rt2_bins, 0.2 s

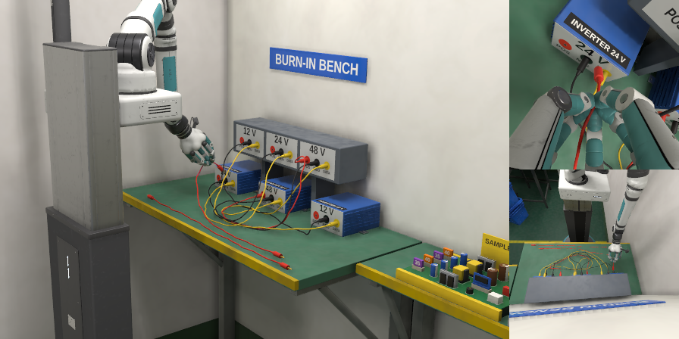R 518 275 138, 66 -1 -75, -25 -95 -20, 4, tips 0 -10 145, 10 -4 146, 6 8 145, -6 8 146, -11 -4 146. Base. Camera -895 -1759 752, 60 76 -25, 78 -62 1

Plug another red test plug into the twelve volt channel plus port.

0 112 148 130 129 131 144 255 128 128 128 128 128 128 128 128 128 128 128 128 128 128 128 128 128 128
